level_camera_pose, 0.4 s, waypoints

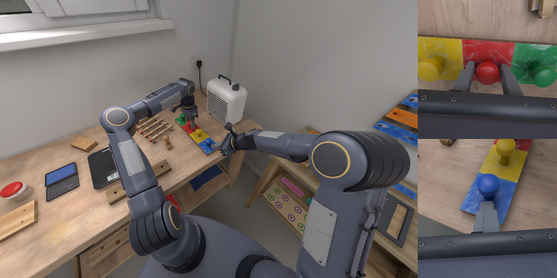R 27 542 440, -68 64 36, 47 -1 88, 0. L -104 532 595, 0 100 0, -59 0 81, 42. Base. Camera 576, 0 74 67, 100 0 0
R507636360432564536547499588000 L474633399500600500441500581042 B500500500

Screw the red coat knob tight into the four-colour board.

R507637360432564536547500588000 L474633399500600500400500500042
